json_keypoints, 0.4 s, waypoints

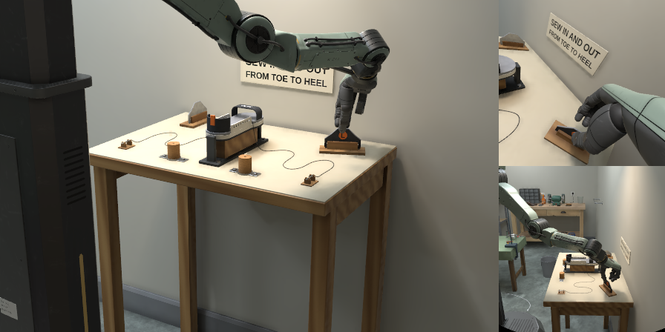R 760 -186 876, -4 14 -99, 89 46 3, 21, tips 20 36 149, 31 76 150, 8 77 149, -13 49 80. Base. Camera -889 -977 1380, 79 52 -33, 55 -83 1
{"arm": {"points": [765.1, -202.3, 995.0, 741.7, -195.2, 875.7, 778.4, -176.2, 876.8], "thumb": [19.7, 36.1, 148.6], "index": [30.9, 76.5, 150.0], "middle": [8.1, 76.6, 149.5], "ring": [-13.2, 48.9, 79.7]}, "base": [0.0, 0.0, 0.000]}

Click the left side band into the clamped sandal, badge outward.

{"arm": {"points": [765.6, -202.5, 974.3, 742.3, -195.8, 854.9, 779.6, -176.6, 856.1], "thumb": [19.8, 35.8, 148.7], "middle": [8.1, 76.5, 149.5], "ring": [-13.2, 48.9, 79.3]}}
